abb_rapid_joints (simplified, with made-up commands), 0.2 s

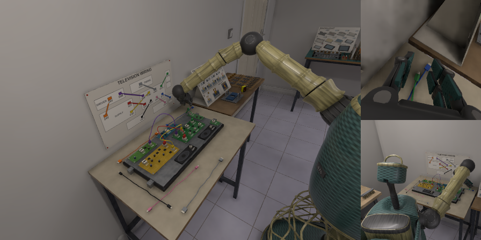R joints 127 35 15 81 93 75 127, 812 -643 64, -10 -70 -70, -99 13 0, 40. Torso joints 518. Base. Camera 584 549 718, 20 -81 -55, -98 -20 -7
MoveAbsJ [126.7,35.3,14.9,80.9,92.6,74.7,126.9], v10, fine, tool0;
g_MoveTo 40.0;
Set_torso [518.0];
Set_base [0.0,0.0,0.0];

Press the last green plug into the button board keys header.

MoveAbsJ [125.0,34.9,15.2,79.7,94.0,75.6,128.9], v100, fine, tool0;
g_MoveTo 22.1;
